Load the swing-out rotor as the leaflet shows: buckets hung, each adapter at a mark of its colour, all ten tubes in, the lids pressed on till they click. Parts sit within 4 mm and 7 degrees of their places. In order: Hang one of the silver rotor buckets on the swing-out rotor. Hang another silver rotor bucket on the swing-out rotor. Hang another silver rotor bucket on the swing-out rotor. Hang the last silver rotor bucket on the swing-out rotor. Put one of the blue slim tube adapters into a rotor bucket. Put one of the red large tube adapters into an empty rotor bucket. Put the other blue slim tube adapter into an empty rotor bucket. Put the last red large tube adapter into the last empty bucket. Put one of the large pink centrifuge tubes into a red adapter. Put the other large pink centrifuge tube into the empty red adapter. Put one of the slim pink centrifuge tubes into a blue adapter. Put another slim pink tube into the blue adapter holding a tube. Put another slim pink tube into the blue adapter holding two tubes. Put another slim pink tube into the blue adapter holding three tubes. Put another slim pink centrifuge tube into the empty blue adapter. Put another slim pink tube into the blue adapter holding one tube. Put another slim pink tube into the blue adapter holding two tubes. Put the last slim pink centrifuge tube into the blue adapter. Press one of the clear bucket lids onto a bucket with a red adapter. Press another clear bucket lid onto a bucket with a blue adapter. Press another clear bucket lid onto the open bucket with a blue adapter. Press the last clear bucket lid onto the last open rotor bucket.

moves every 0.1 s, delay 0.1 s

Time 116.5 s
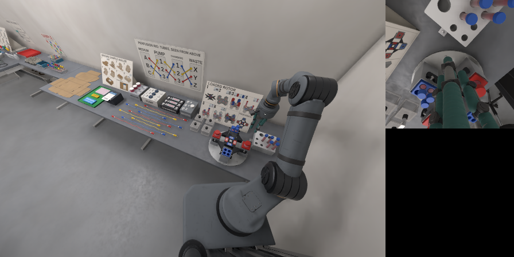C552 R604663380498600499584501445029e590560333

R543507490501500499500
R531505493
R517503496
R506501499
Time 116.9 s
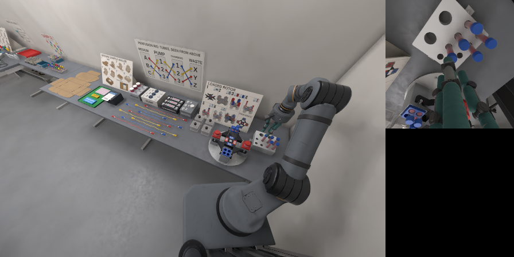C552 R622667376499600501584501445029e600563331

hold
R500500500500500499500
hold
hold
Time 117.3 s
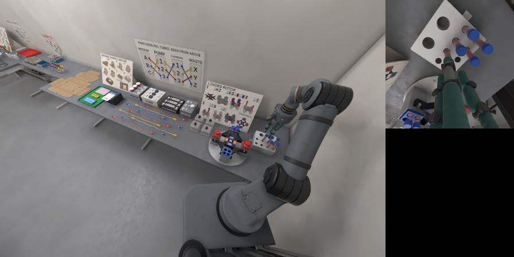C552 R624667376500600501584500445029e601563330

R499505500
R500513500e503508501
R500517500
R501516500501501500485
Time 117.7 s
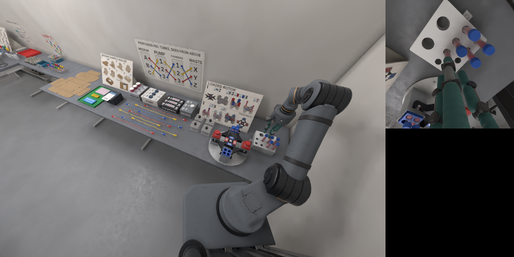C552 R624669375500600500584500445029e601565331

R500512500
R500506501
R500502500
hold
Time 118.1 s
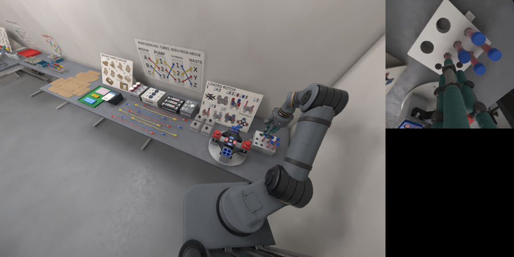C552 R624674376500600501583500445020e602567332

hold
R500492500
R500480500
R500467500
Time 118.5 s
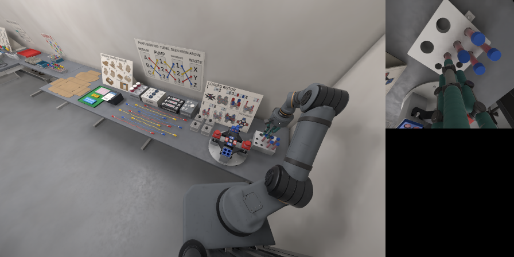C552 R624673376500600501583501445020e602567331

R498459500
R494458502
R489459504
R479463508
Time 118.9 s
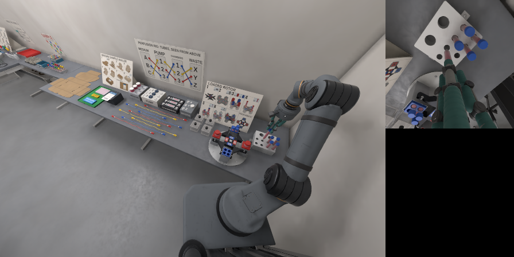C552 R623657376500600502583501445020e598559327

R469468512
R459477515
R454484517
R452489518
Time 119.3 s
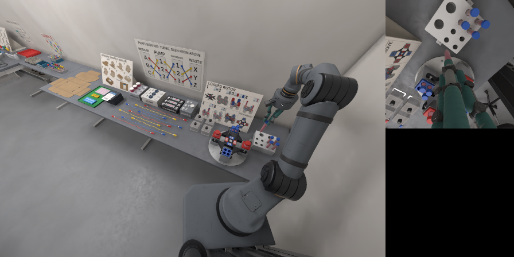C552 R611643380500600502583501445020e590554327

R452491519500500500500
R452491519
R453491518e478501511
R456492516500500500500e479502510
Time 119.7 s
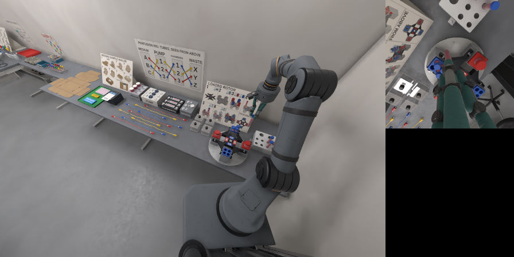C552 R590639388500600501583500445020e578552331

R463494514e481502510
R475501510e487502508
R486507505e494503505
R496507502
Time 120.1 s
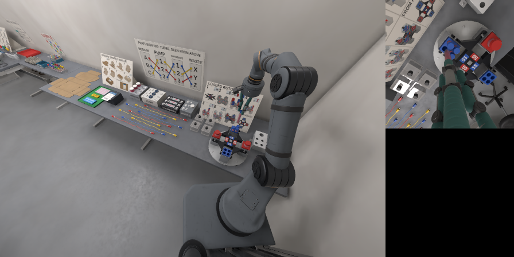C552 R574637394501600501583500445020e571553336

hold
hold
hold
R500502500499500501500
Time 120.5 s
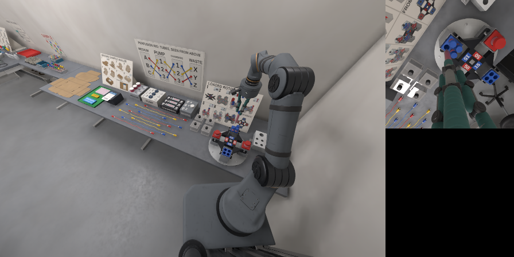C552 R573638395500600501583501444020e570554336

R500506500498500502500
R500514500
R500521500
R500523500
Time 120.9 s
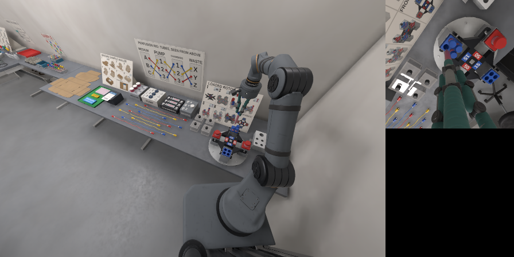C552 R573641395498600499583501445020e571555338

R500524499
R500528500
R500533500
R500532500
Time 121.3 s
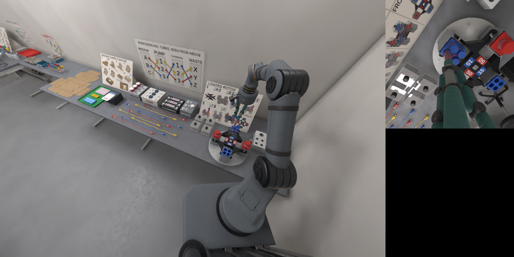C552 R573652395499600499583501444020e571558341

R500527500
R500521500
R500515500
R500508500
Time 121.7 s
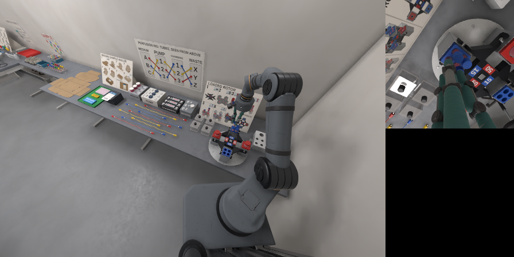C552 R573665395499600499583501444020e572563344

hold
hold
hold
R500500500
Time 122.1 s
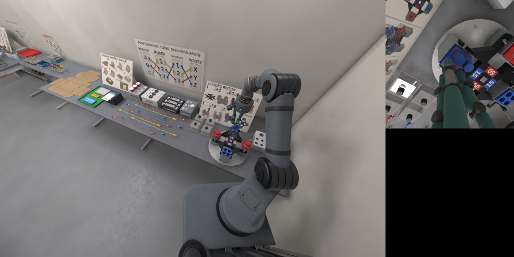C552 R573667395498600500583501444020e572564345

R500500500500500501510
R500500500500500501506
R500500500500500500500
R500500500
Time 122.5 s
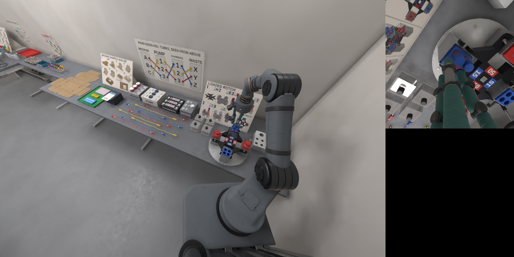C552 R573667395498600500583502444026e572564345

R501496499
R503488498
R511485494
R522488488
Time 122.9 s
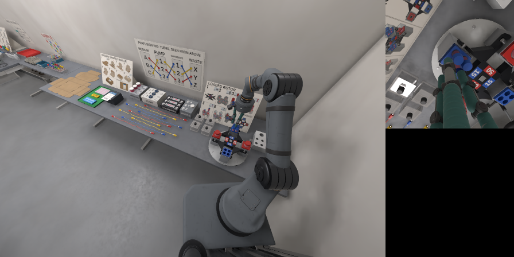C552 R573665394498600500583501444026e573562343

R532494480500500500503
R540499476
R543502474500500499500
R544503474
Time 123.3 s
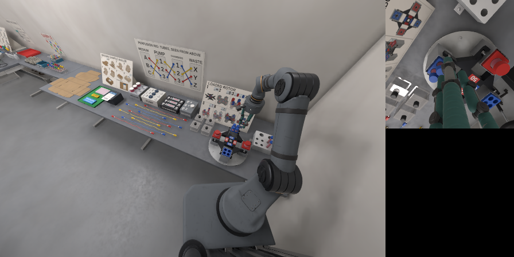C552 R586661387498600500583502445029e580559337

R543502475e525499480
R544502474
R544502474501500499500
R543502475
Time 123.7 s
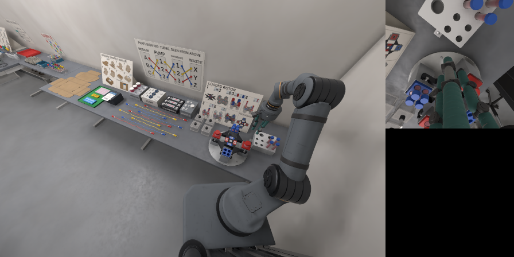C552 R605663376499600500583501445029e590558328

R540502476
R538503478
R530505483
R518509490
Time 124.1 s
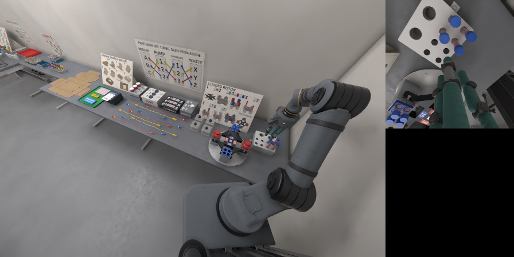C552 R622664366500600501583501445029e600558321

R507510496
hold
hold
hold
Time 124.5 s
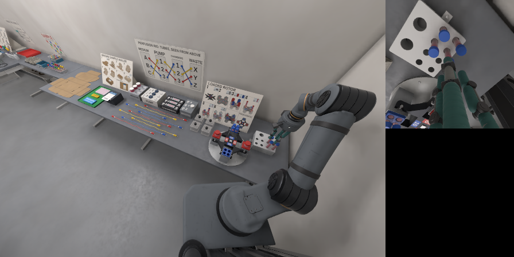C552 R627667363500600501583501445029e603560320

hold
R500509500
R501517500
R501520500
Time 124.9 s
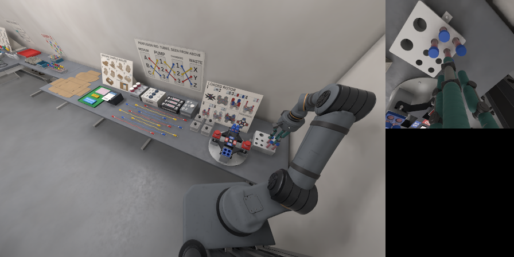C552 R627668363500600501583500445029e603560321

R501518500500500500485
R500512500
R500505500
R500502500
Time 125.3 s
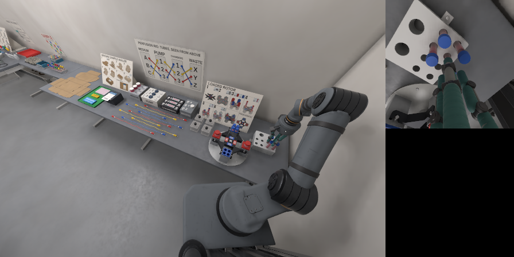C552 R628676363500600501583500445023e605564324

hold
hold
hold
hold
